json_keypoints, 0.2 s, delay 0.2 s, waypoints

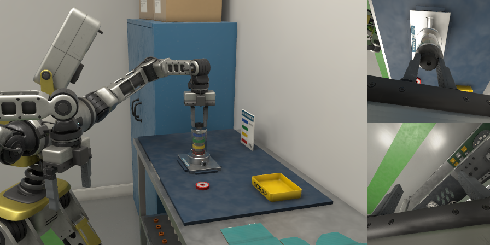R 339 -319 1036, 0 0 -100, 0 100 0, 110. L 427 335 1033, 0 0 -100, 90 44 0, 32. Base. Camera 874 -999 1440, -34 90 -28, 93 36 0
{"right": {"points": [339.0, -318.6, 1155.9, 339.0, -383.6, 1035.8, 339.0, -253.6, 1035.9]}, "left": {"points": [427.2, 335.2, 1153.3, 450.8, 346.7, 1033.3, 404.2, 323.6, 1033.2]}, "base": [0.0, 0.0, 0.000]}

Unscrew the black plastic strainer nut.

{"right": {"points": [339.0, -318.6, 1155.8, 339.0, -383.6, 1035.8, 339.0, -253.6, 1035.8]}, "left": {"points": [427.3, 335.1, 1152.3, 464.6, 333.9, 1032.4, 390.5, 336.1, 1032.3]}, "base": [0.0, 0.0, 0.001]}
